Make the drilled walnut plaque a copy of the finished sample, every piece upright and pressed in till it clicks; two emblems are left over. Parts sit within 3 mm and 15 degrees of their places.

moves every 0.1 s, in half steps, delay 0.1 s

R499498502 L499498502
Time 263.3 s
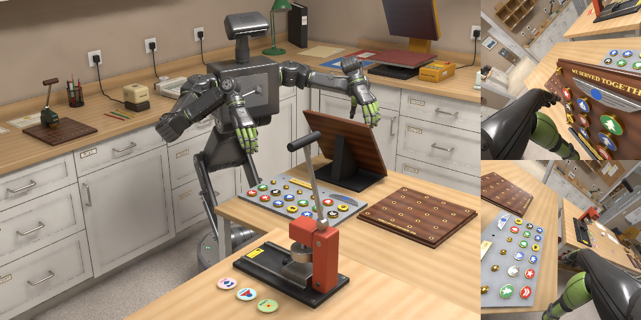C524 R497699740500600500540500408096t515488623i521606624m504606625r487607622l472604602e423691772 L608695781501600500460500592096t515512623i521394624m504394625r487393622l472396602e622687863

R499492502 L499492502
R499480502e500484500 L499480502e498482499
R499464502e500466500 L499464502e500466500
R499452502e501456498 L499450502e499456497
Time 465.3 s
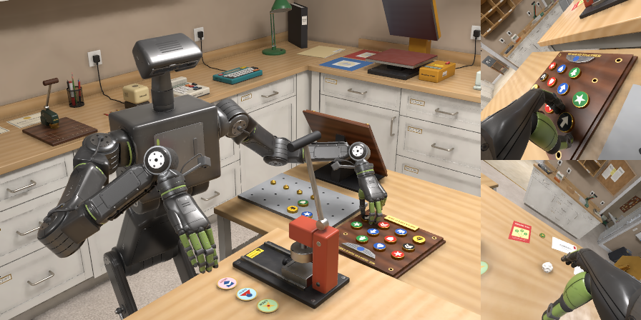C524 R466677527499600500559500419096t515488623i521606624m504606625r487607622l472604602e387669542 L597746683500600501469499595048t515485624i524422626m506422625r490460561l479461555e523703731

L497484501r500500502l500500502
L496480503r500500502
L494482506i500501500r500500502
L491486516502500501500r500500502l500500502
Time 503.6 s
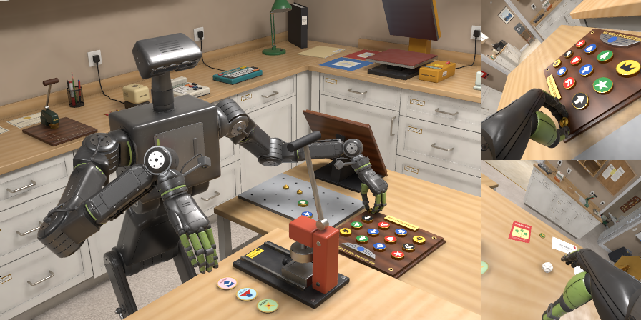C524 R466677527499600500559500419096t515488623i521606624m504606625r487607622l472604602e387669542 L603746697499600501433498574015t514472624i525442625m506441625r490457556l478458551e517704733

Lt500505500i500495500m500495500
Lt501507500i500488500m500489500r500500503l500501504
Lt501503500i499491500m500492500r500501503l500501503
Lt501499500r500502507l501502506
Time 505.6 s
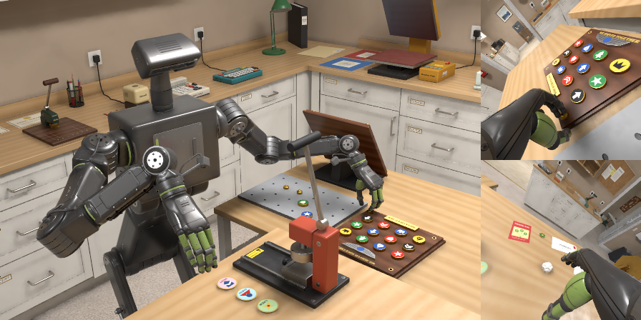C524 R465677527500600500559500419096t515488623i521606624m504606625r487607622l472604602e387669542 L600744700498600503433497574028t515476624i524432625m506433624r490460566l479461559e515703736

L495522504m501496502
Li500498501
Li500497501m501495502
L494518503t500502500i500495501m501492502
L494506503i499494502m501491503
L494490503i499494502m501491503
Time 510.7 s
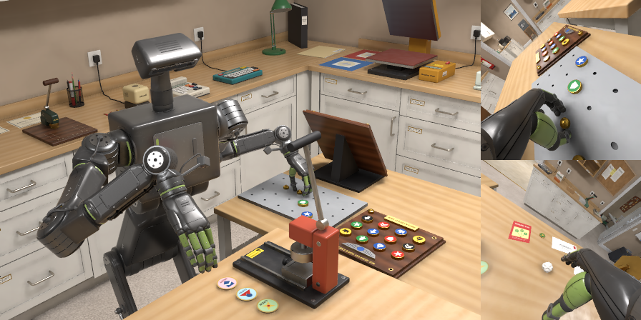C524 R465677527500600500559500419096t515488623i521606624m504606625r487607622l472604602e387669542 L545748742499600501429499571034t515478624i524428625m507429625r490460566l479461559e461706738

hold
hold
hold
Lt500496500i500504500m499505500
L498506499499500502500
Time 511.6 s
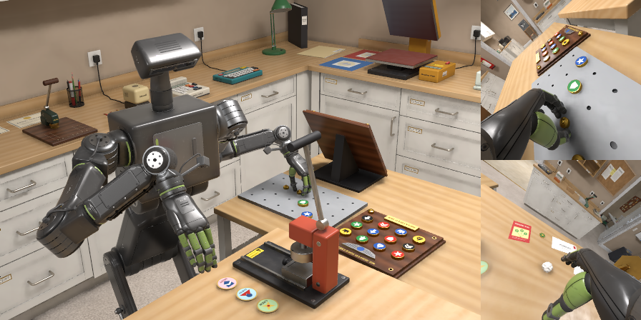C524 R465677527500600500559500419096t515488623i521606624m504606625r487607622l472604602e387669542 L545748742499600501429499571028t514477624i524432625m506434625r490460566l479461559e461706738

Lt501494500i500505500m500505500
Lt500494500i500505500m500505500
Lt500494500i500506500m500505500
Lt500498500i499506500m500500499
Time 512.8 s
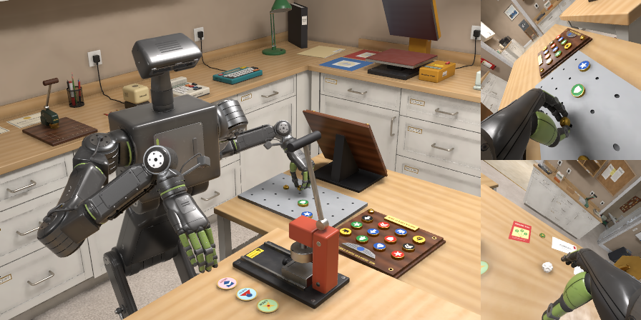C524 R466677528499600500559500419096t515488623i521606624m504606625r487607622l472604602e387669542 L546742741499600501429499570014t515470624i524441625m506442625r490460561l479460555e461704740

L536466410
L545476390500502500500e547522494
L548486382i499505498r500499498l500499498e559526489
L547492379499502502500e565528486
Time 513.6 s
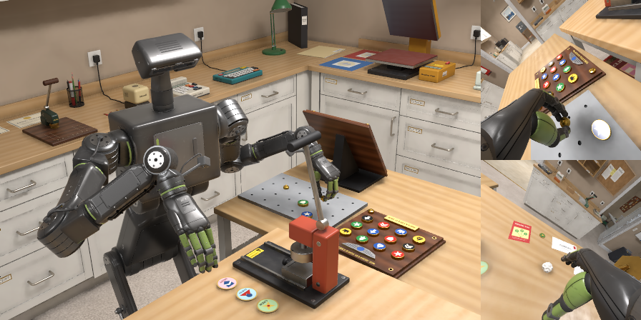C524 R466677527499600500559500419096t515488623i521606624m504606625r487607622l472604602e387669542 L564734697498600501430498571014t515471624i524441625m506442625r490459557l479459551e483712737

L546498381500502500500r500498500
L545498383e593516449
L547498384e589512440
L548496382498502499500e587506434
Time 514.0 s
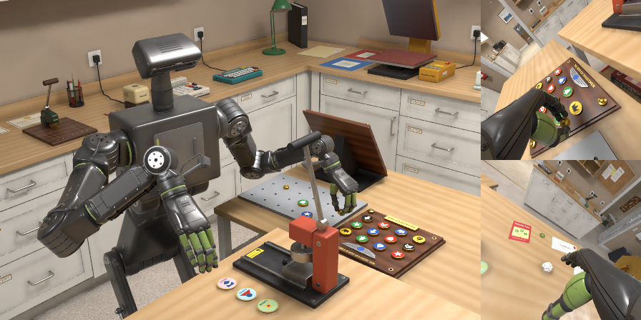C524 R466677527499600500559500419096t515488623i521606624m504606625r487607622l472604602e387669542 L574734671498600502431498572014t515471624i524441625m506442625r490458556l478459551e504715728

L546496381e582502427
L545498383e575500418
L545498383498502499500e568496412
L545498383
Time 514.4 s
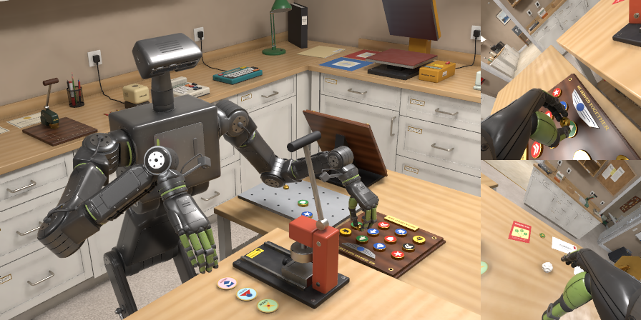C524 R466677527499600500559500419096t515488623i521606624m504606625r487607622l472604602e387669542 L585734645498600502432498573014t515471624i524441625m506442625r490457556l478459551e522715712

L543500386
L541502394
L534502411
L524504433498502499500
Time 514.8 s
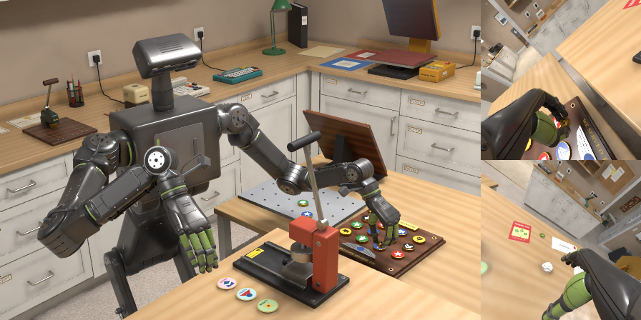C524 R466677527499600500559500419096t515488623i521606624m504606625r487607622l472604602e387669542 L595734621498600502432498574014t515471624i524441625m506442625r490457556l478459551e535712692

L512510458t499487497r500500499
L504512481
L498506495
hold
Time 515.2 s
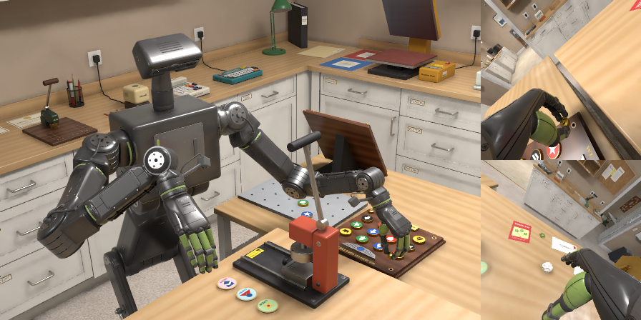C524 R466677527499600500559500419096t515488623i521606624m504606625r487607622l472604602e387669542 L599736610499600501433498574014t515471624i524441625m506442625r490457556l478459551e537711682

L497500501t500491498i499503499m500505498
hold
hold
hold
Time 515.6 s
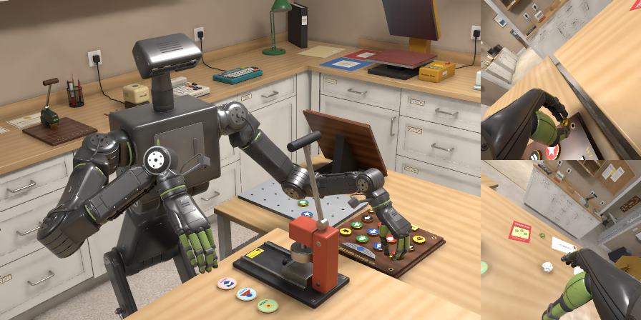C524 R466677527499600500559500419096t515488623i521606624m504606625r487607622l472604602e387669542 L599737610499600501433498574015t515471625i524441625m507442625r490457556l478459551e537711682

hold
L496496503
hold
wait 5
L501510503
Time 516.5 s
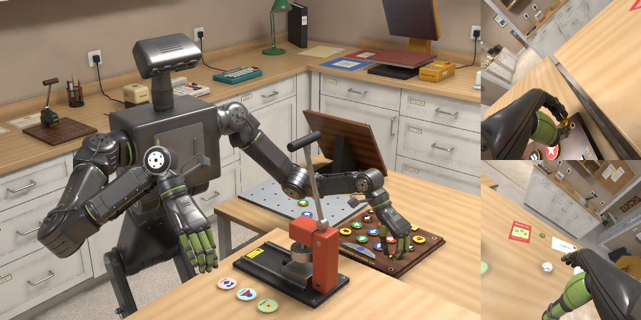C524 R466677527499600500559500419096t515488623i521606624m504606625r487607622l472604602e387669542 L599737610499600501433498574015t514471625i524441625m507442625r490457556l478459551e537711683

L503524502
L502530501
L499528502
L499522502
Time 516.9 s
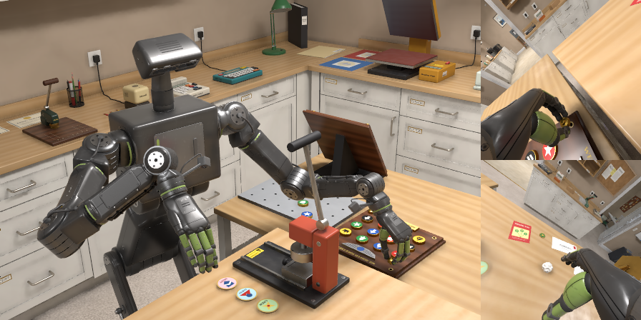C524 R466677527499600500559500419096t515488623i521606624m504606625r487607622l472604602e387669542 L600741611499600501433498574015t514471625i524441625m507442625r490457556l478459551e536712683

L499516502
L497510501
L497506501
Lt500489497m499506497
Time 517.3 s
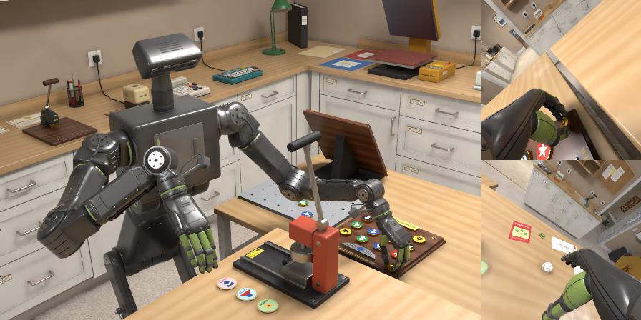C524 R466677527499600500559500419096t515488623i521606624m504606625r487607622l472604602e387669542 L600745611499600501433499574015t514471625i524441625m507442625r490457556l478459551e535713683

Lt500490497i500502499
hold
hold
Lt500493498m500505498
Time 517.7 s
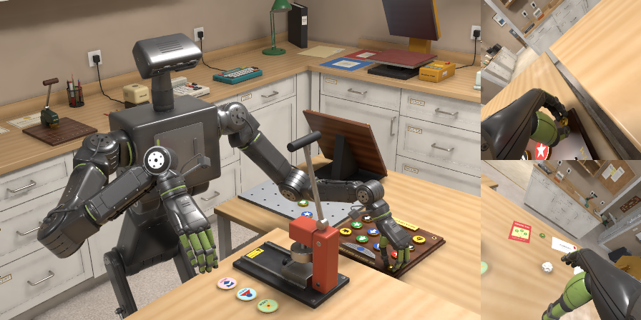C524 R466677527499600500559500419096t515488623i521606624m504606625r487607622l472604602e387669542 L600746611499600501433498574014t515470624i524441625m506441625r490457556l478459551e534713683

Lt500498500i500501500m500502500
Lt500501500i500499500m500499500
Lt500503500i500497500m500497500
Lt500505500i500495500m500495500
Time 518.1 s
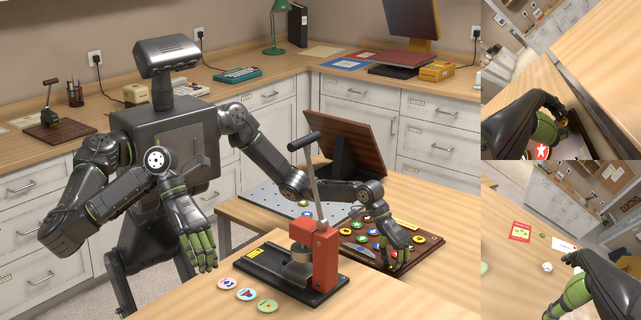C524 R466677527499600500559500419096t515488623i521606624m504606625r487607622l472604602e387669542 L600746611499600501433498574016t515472625i524440625m506441626r490457556l478459551e534713683

Lt500506500i500492501m500489500r500500503l501502502
Lt500503500i500493500m500492500r500501504l500502505
Lr500502507l500501504
Lt500499500r500501504l500501506
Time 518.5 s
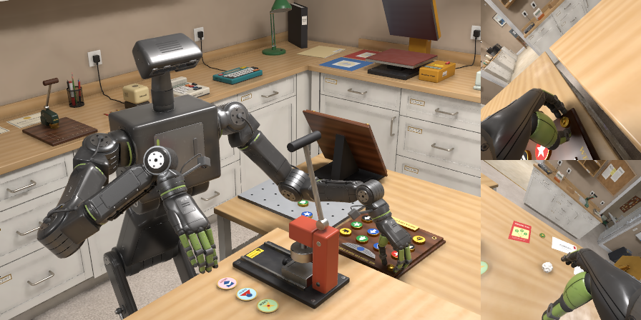C524 R466677527499600500559500419096t515488623i521606624m504606625r487607622l472604602e387669542 L600746611499600501433498574030t515477625i524432626m506431625r490458558l479460553e535713683

Lr500499503
Lr500500502l501500504
L497486501
L497476501r500500502
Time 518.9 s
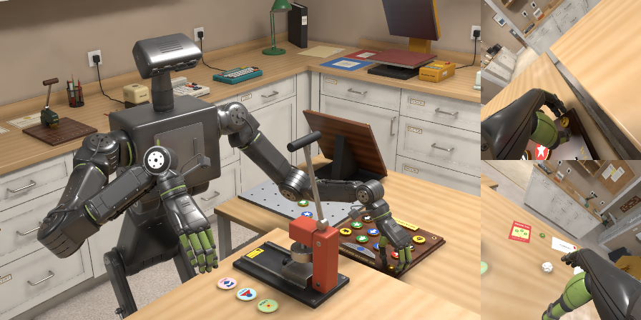C524 R466677527499600500559500419096t515488623i521606624m504606625r487607622l472604602e387669542 L600746611499600501433498574031t515476625i524431625m506430625r490458563l479461559e535713683

L498474503r500500502
L493478508r500501501
L488486514502500501500r500501501
L483496518505500503500
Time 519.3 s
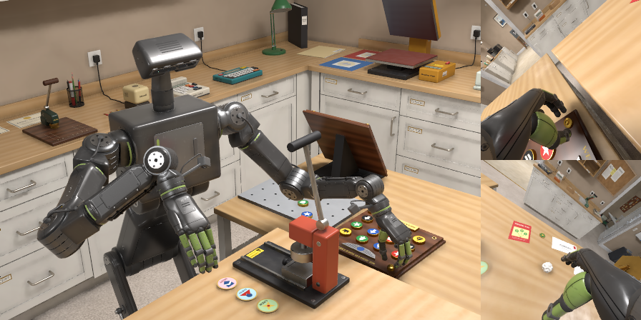C524 R466677527499600500559500419096t515488623i521606624m504606625r487607622l472604602e387669542 L599742611499600501433499574031t515476625i524431625m506430625r490459565l479461560e535712683

L484502516
L489504512503500504500
L493506505
L497510501
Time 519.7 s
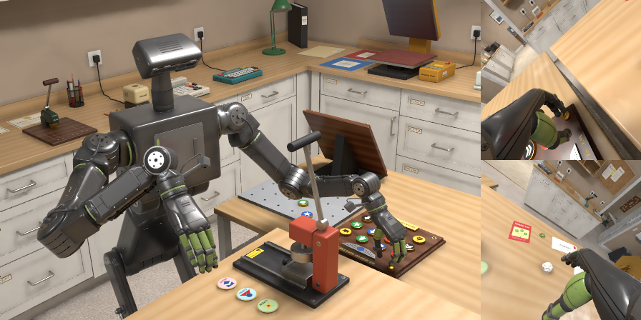C524 R466677527499600500559500419096t515488623i521606624m504606625r487607622l472604602e387669542 L596742614497600504433495574031t515476625i524431625m506430625r490460566l479461560e535713686

L497514501
L497516501
L496518503500500500500i499500500m501500500
L496524503i499499501
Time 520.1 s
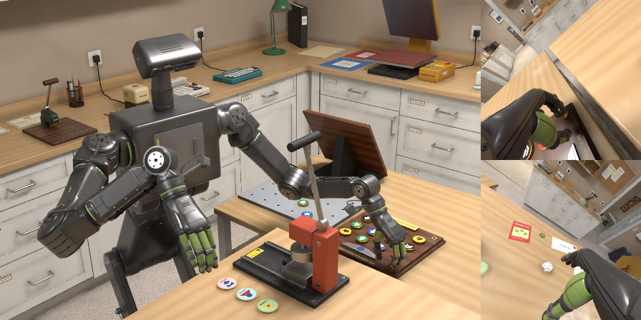C524 R466677527499600500559500419096t515488623i521606624m504606625r487607622l472604602e387669542 L596744614497600503433496574030t515476625i524431625m506431625r490460566l479461560e534713686

hold
Lm501498502
Lm501497502
Li499497502
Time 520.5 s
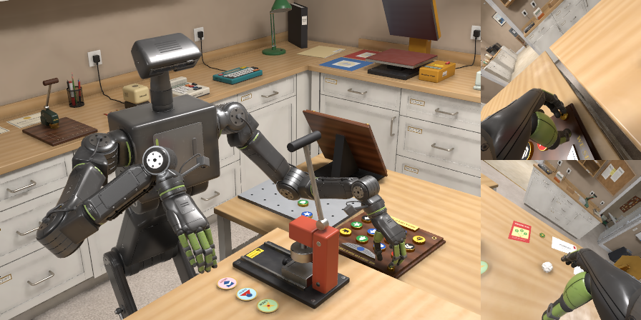C524 R465677527500600500559500419096t515488623i521606624m504606625r487607622l472604602e387669542 L597744614498600502433498574028t515476625i524433625m506433624r490460566l479461560e534714686

Li499496502m501496502
L494520506t500502500i499493502m502493502
L494506506i499492501m502492501
L495490504i499492501m502491501
L498472503i499494500
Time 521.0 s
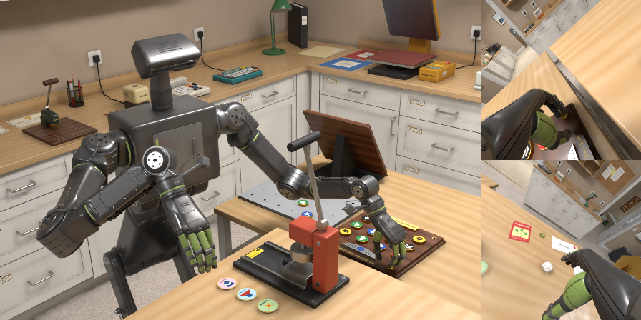C524 R465677527500600500559500419096t515488623i521606624m504606625r487607622l472604602e387669542 L596744614498600502433497574032t515477625i524430626m506430625r490460566l479461560e534714686

L499456511i500499500m500498500
L501452544500496500500i501503499m499503499
L506458579500494500500m499504499e499496547
L508474608500490500500
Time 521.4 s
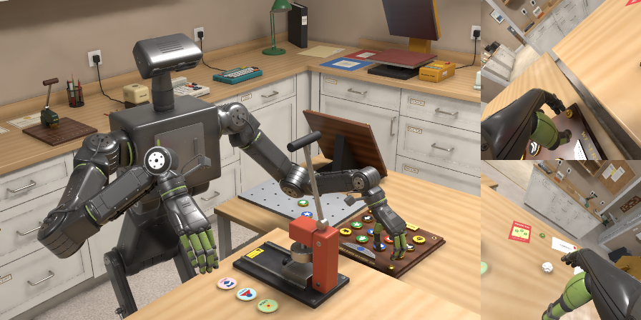C524 R466677527499600500559500419096t515488623i521606624m504606625r487607622l472604602e387669542 L597737618497600503432496573038t515478625i523426626m507425626r490460566l479461560e536712689

L508490626500488500500i500501500
L504498633500486500500
L497498633500486500500
L488496633501486498500
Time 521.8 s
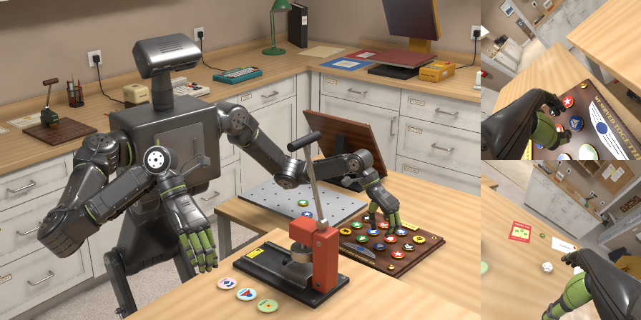C524 R466677527499600500559500419096t515488623i521606624m504606625r487607622l472604602e387669542 L598734644497600502426496567035t515478625i524428625m506428625r490460566l479461560e530712707

L480498631501486498500
L473500629500486500500e435508555
L469500629500486500500
L460500629500486500500
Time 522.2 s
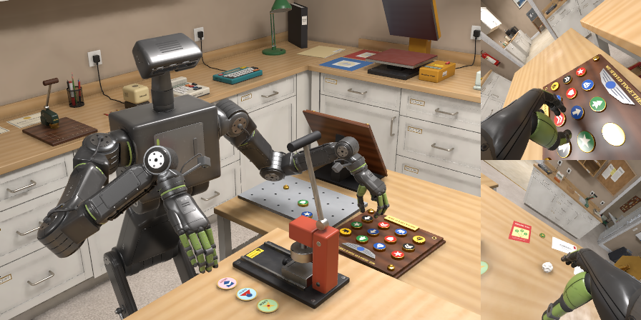C524 R466677527499600500559500419096t515488623i521606624m504606625r487607622l472604602e387669542 L595733673498600502419497559035t515478625i524428625m506428625r490460566l479461560e517713722

L450500626502484501500
L442500621502484501500
L435500617500486500500
L428500613500486500500
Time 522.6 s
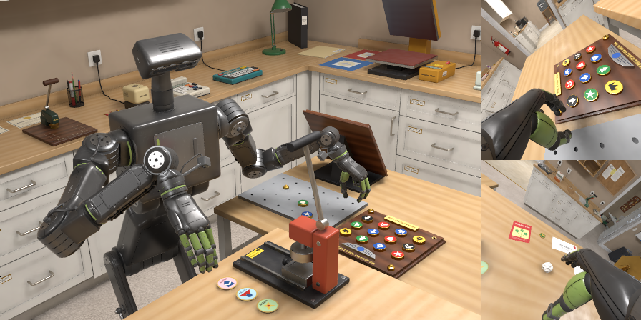C524 R466677527499600500559500419096t515488623i521606624m504606625r487607622l472604602e387669542 L585733700498600501413498549035t515478625i524428625m506428625r490460566l479461560e499714732

L421500609500486500500
L416500604500486500500
L412498600500486500500e408492501
L408498595500486500500e408490492
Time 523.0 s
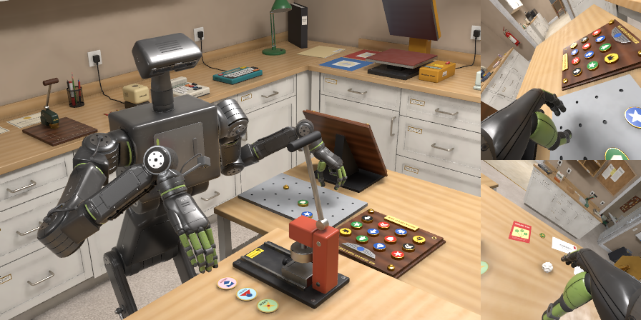C524 R466677527499600500559500419096t515488623i521606624m504606625r487607622l472604602e387669542 L568733724499600501408499539035t515478625i524428625m506428625r490460566l479461560e478712736

L402500589500486500500
L402502581500486500500
L407504572500486500500e425486479
L422510557e454504467
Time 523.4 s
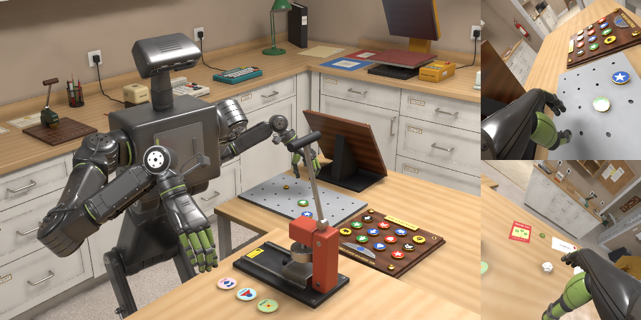C524 R466677528500600500559500419096t515488623i521606624m504606625r487607622l472604602e387669542 L547733744500600500404500529035t515478625i524428625m506428625r490460566l479461560e458709733

L443518541501496503500e485522462
L470522520e501526469
L490522506e507520479
L500514500e506510490
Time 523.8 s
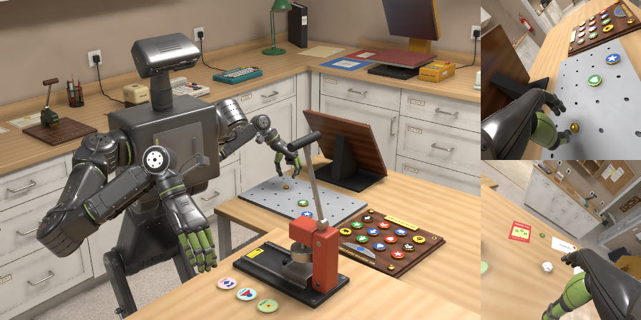C524 R465677528500600500559500419096t515488623i521606624m504606625r487607622l472604602e387669542 L534737754499600500403499525035t515478625i524428625m506428625r490460566l479461560e452712726

Le504504497
hold
L500498500
hold
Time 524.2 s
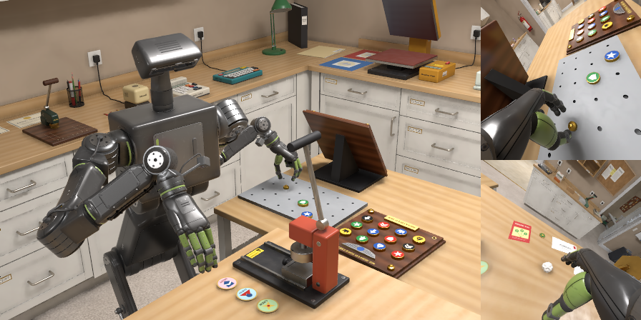C524 R465677527500600500559500419096t515488623i521606624m504606625r487607622l472604602e387669542 L534739754499600500403499525035t515478625i524428625m506428625r490460566l479461560e453714725

hold
hold
L503500499
hold
L501498498
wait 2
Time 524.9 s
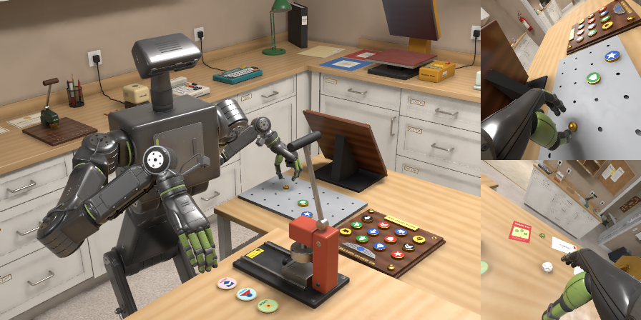C524 R465677528500600500559500419096t515488623i521606624m504606625r487607622l472604602e387669542 L534739754499600500403499525035t515478625i524428625m506428625r490460566l479461560e453714725

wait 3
L500510500e503508490
L500520500e509516480
L497528501e516524472
L497532501e519526470
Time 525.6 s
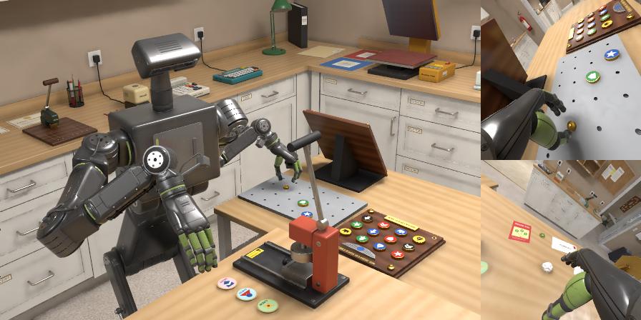C524 R465677528500600500559500419096t515488623i521606624m504606625r487607622l472604602e387669542 L534741754499600500403499525035t515478625i524428625m506428625r490460566l479461560e454715723

L500530500e518524471
L500522500e514518478
L501514498e512514484
L501510498e512510486
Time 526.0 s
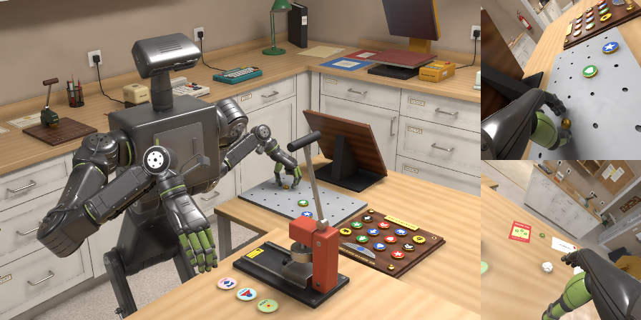C524 R465677527500600500559500419096t515488623i521606624m504606625r487607622l472604602e387669542 L534747754499600500403499525035t515478625i524428625m506428625r490460566l479461560e458720717

Le507506492
hold
L499502502500500500500
hold
